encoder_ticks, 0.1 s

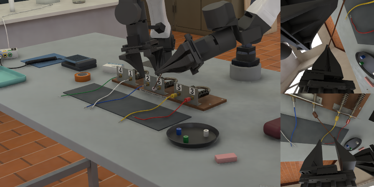R joints 31 32 67 72 81 9, 390 -66 920, 4 20 -98, -39 90 17, 40. L joints 34 5 134 -33 94 60, 446 14 951, 84 -47 -28, 4 57 -82, 0. Camera 1302 758 1293, -68 -65 -33, -68 73 -4
2397,2417,2814,2871,2969,2145,40,2429,2106,3573,1676,3119,2728,0

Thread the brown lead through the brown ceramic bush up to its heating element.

2435,2479,2731,2957,3020,2176,40,2429,2106,3573,1676,3119,2728,0
